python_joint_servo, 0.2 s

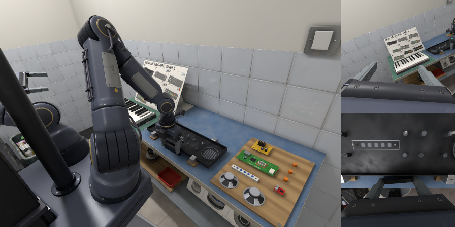R joints -56 59 -62 128 -120 -34 -37, 341 -163 15, 0 0 -100, -16 -99 0, 75. L joints -21 -53 -74 105 17 71 59, 216 487 296, 87 -44 -22, -49 -78 -38, 110. Torso joints 529. Base. Camera -137 -533 546, 70 51 -51, 54 -84 -10
right.servo_j([-0.974, 1.024, -1.078, 2.239, -2.093, -0.597, -0.651])
right.gripper.move(0.075)
left.servo_j([-0.372, -0.921, -1.293, 1.834, 0.293, 1.241, 1.031])
left.gripper.move(0.110)
torso.move(0.529)
base.move(0.000, 0.000, 0.000)

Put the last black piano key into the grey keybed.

right.servo_j([-1.042, 0.993, -1.149, 2.245, -2.157, -0.645, -0.606])
right.gripper.move(0.065)
